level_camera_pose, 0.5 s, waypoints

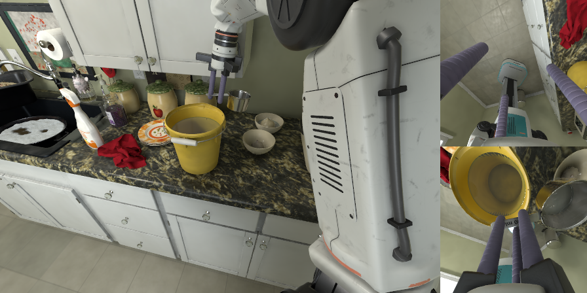R -8 269 581, -15 99 -4, 58 12 81, 29. L -547 205 320, 0 100 0, 39 0 92, 116. Camera 570, 0 64 77, 100 0 0
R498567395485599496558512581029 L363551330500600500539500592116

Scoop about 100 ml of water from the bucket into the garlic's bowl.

R469561396467594497574528562000
